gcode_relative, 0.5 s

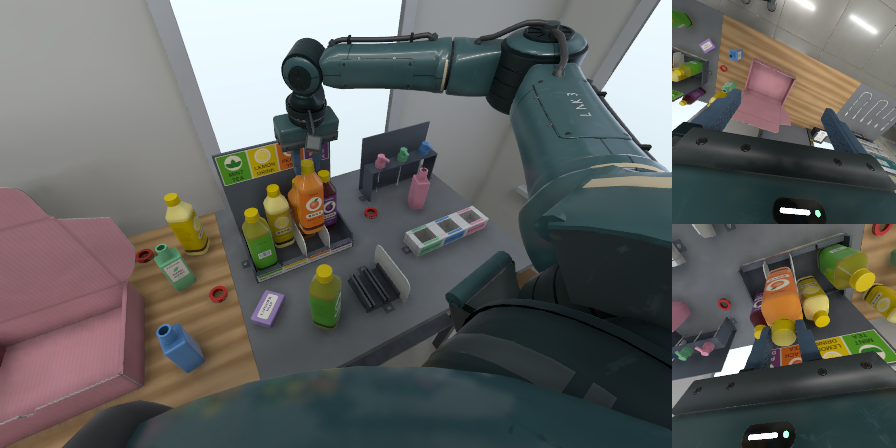R 538 -296 284, 21 -5 -98, 20 98 -1, 32. L 382 337 664, 0 0 -100, 0 100 0, 110. Base. Head -36 46. Camera 95 -48 625, 56 -41 -72, -59 -81 0

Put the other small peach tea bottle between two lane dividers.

T1 G91 G1 X4.3 Y0.3 Z-61.8 A0.0 B0.0 C-0.5 S0.4
